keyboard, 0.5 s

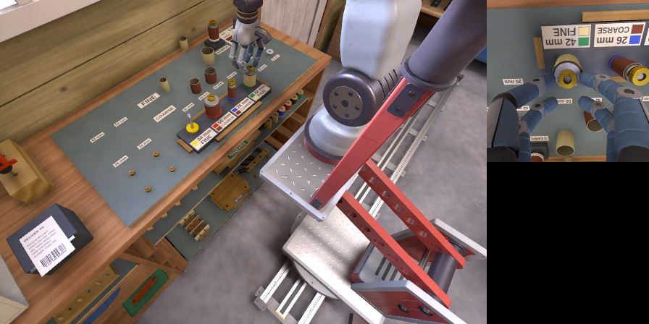R 14 509 675, 0 100 -1, -67 0 -74, 29, tips 19 -23 146, 18 22 146, -18 22 146, -18 -22 146. Base. Camera 1444, 1 87 49, 100 -1 0

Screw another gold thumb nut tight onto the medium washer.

> a3 s17 q60
